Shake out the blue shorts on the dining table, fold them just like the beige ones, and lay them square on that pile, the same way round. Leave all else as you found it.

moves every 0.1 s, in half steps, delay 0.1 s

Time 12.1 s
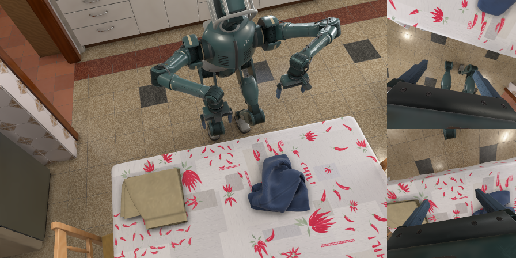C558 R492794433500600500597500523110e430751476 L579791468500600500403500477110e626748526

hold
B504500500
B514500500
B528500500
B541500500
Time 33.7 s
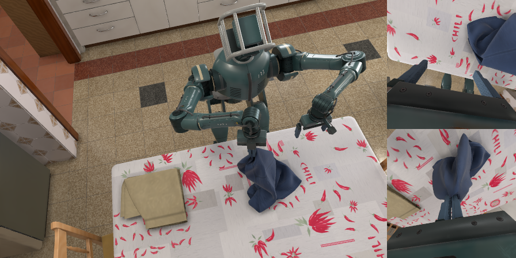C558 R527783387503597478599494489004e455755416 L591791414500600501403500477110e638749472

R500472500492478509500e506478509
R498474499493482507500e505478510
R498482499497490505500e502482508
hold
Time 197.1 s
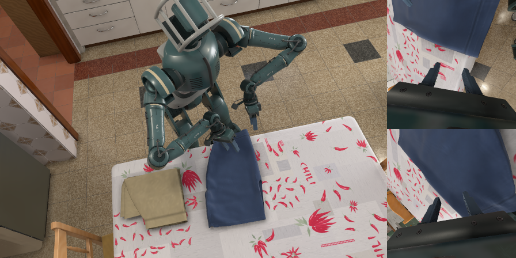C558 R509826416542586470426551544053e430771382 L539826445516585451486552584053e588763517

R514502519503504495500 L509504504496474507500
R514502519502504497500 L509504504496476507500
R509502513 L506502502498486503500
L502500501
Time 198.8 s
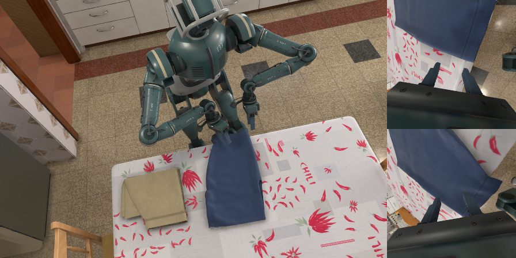C558 R500826429534585460445553564053e415773414 L534826446508585448488553584053e599765502

B487531440
B488528447
B490524455
B492518465
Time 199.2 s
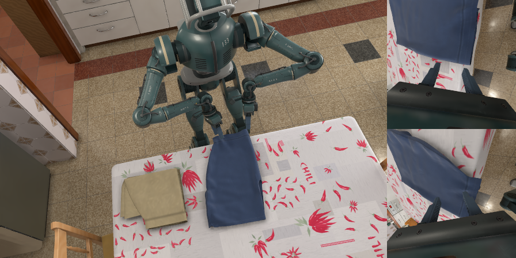C558 R493826437526585454458553574053e407774437 L530826447498585447503553585053e604765490

B495512477
B498505489
hold
hold
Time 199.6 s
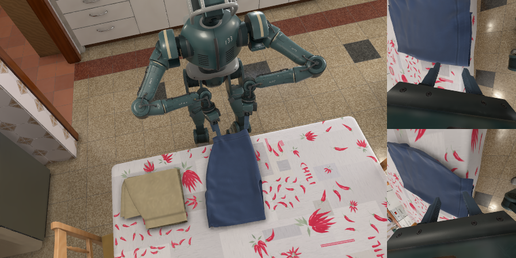C558 R490826440522585452464553577053e405774447 L528826447494585448510553584053e605765485

hold
hold
R503506514495500497503 L500504512494500501504
R505514529489500495506 L499510523487500501508
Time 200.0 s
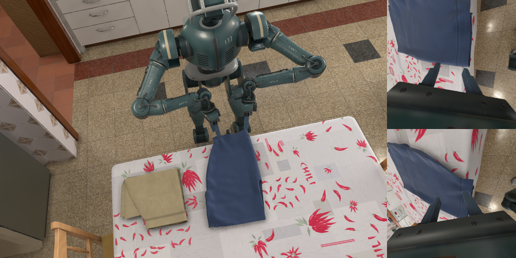C558 R490826440522585452464553577053e405774447 L528826447494585448510553584053e605765484

R508518536485498493500 L500514529484498502500
R509518537485498493503 L499514528484498502504
R508522536484498492500 L499518528482498503500
R508526531481498493504 L498522525479498503505
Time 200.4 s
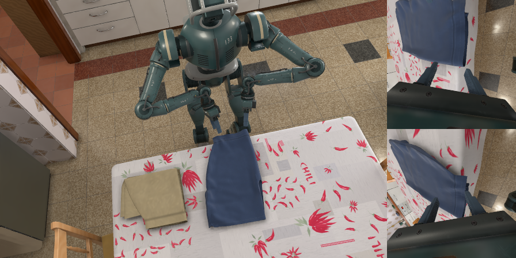C558 R492830447527579445466562571062e407780449 L528829453493579439509562578065e605771487

R506530523479500491500 L498526518479498503500
R504536512482500491500 L499534509482498503503
R501548506e501522513 L500546504489500502500e492528509
R499558502497498498500e500518512 L499556502
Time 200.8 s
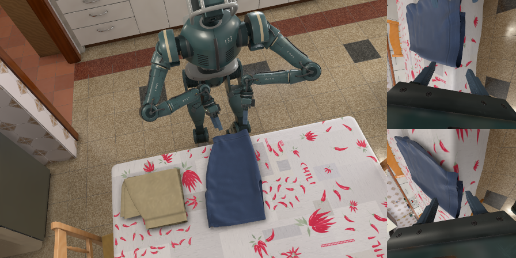C558 R493836452532568434470573561066e410789452 L527835457493568427506573568073e605780491

R500550500e501516510 L500550500
R501534498 L498534499
R504520493 L498518492
R508508484 L499510483
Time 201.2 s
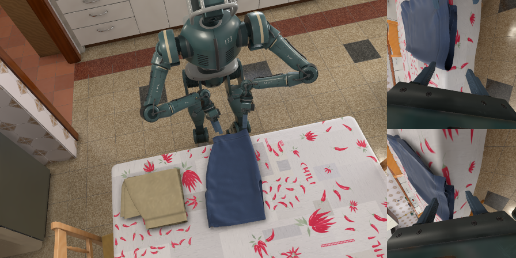C558 R493847452533567433471575560066e410792454 L527846457492567426506574566073e603784492

R511502476 L499504476
R513502473 L498502470
R513502473 L497502467
R513500473 L496500469
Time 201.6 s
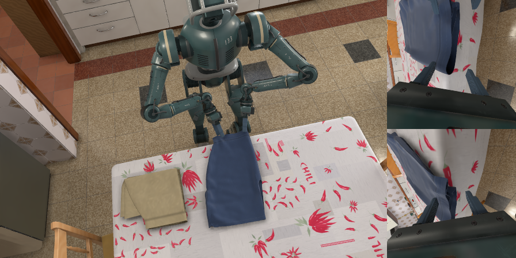C558 R496848448533567433470574560066e411792453 L527847452492567426506574567073e602784491

R513500473 L495500471
R513500475 L498500473
R508500484 L501500484
hold
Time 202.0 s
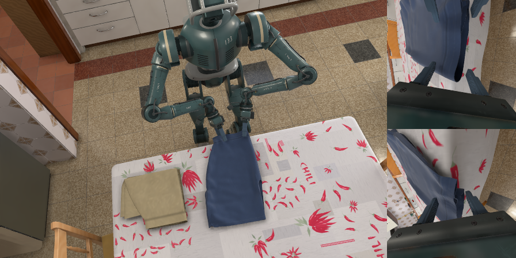C558 R498848442533567433470574560066e412790452 L526847445492567426506574567073e601783489

hold
hold
R499500497500500500487 L499500497498500499485
R500500496500500500473 L500500496498500499469
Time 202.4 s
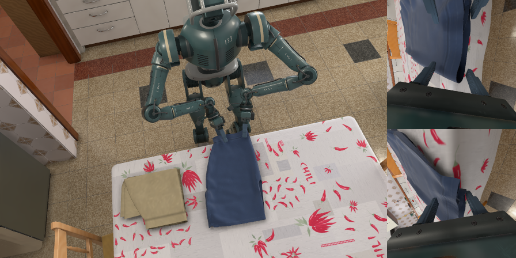C558 R499848441533567433470574560066e413790452 L526847445492567426506574567073e601783488

L500502496
hold
L500500500
hold
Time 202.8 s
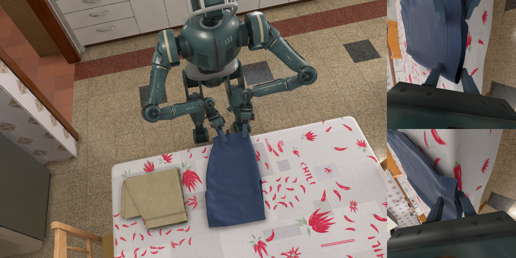C558 R499848441533567433470574560039e412790452 L526847444492567426507575566042e601783488

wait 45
R500500500500500500490 L500500500500500500490
R500500500500500500490 L500500500500500500490
R500500500500500500490 L500500500500500500490
R500500500500500500495 L500500500500500500490
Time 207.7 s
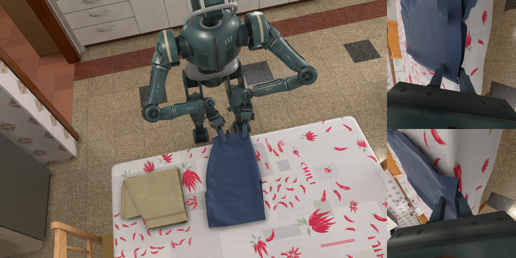C558 R499848441533567433470574560030e412790452 L526847444492567426507575566032e601783488

hold
hold
R500500500500500500490 L500500500500500500490
R500500500500500500490 L500500500500500500490
